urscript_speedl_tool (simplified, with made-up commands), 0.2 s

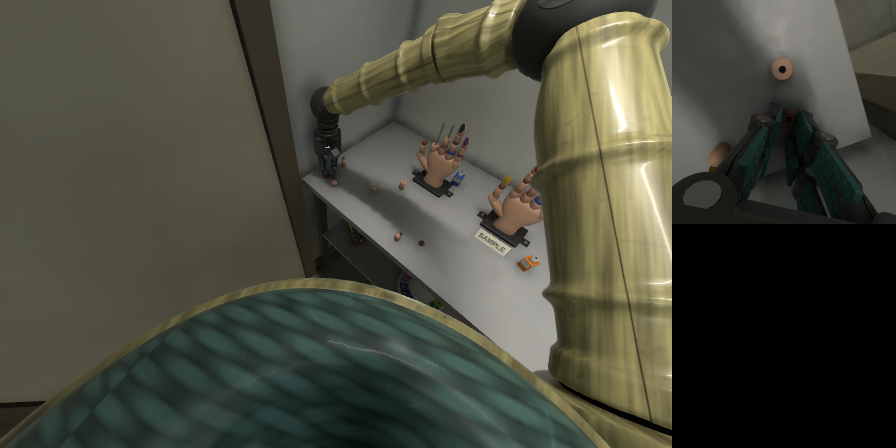R -26 586 621, 0 100 0, -100 0 -4, 16. Camera 1366, 0 83 56, 100 0 0

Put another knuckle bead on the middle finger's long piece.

speedl(in_tool([0.001, 0.000, -0.041, 0.00, 0.00, 0.00]), a=5)
rq_move(255)
